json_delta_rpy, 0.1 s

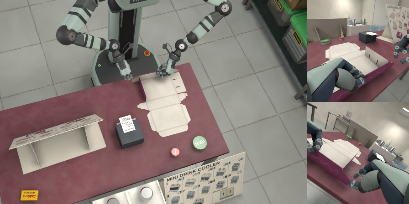R 394 -140 61, 14 33 -93, 99 -7 13, 3, tips 12 28 105, 13 50 105, 5 37 63, -8 34 55. L 414 12 48, -18 -68 -71, -98 16 11, 0, tips 13 -29 103, 17 -37 104, 4 -38 102, -10 -39 102. Base. Camera 1336 -567 1876, -37 24 -90, 35 93 11

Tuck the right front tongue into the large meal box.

{"right": {"position": {"x": -1.1, "y": 0.7, "z": -0.2}, "rotation": {"roll": 0.3, "pitch": 0.9, "yaw": -3.2}, "grip": 0.03}}
